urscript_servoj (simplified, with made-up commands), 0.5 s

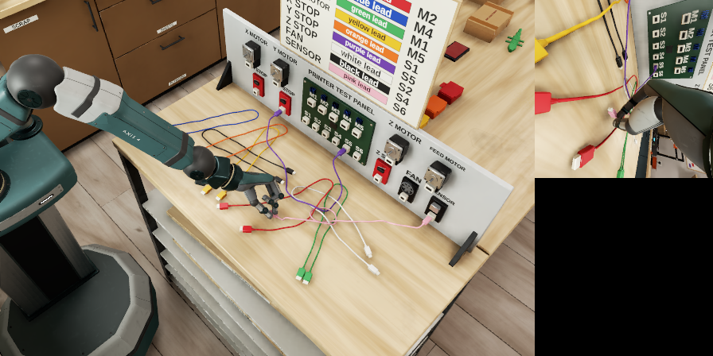R joints -48 44 94 -9 -52, 538 496 25, 62 -3 -78, 6 100 1, 0, tips 15 38 124, 16 54 125, 6 44 74. Torso joints 611. Base. Camera 1023 34 1009, -45 42 -78, 69 73 -1
servoj([-0.8294, 0.7598, 1.6446, -0.1633, -0.9158])
rq_move(255)
set_thumb([0.015, 0.038, 0.124])
set_index([0.016, 0.054, 0.125])
set_middle([0.006, 0.044, 0.074])
set_torso([0.611])
set_base([0.000, 0.000, 0.0000])

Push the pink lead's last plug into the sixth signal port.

servoj([-0.8369, 0.7803, 1.6177, -0.1490, -0.9149])
set_index([0.015, 0.060, 0.126])
set_middle([0.006, 0.044, 0.075])
set_base([0.000, 0.000, 0.0008])
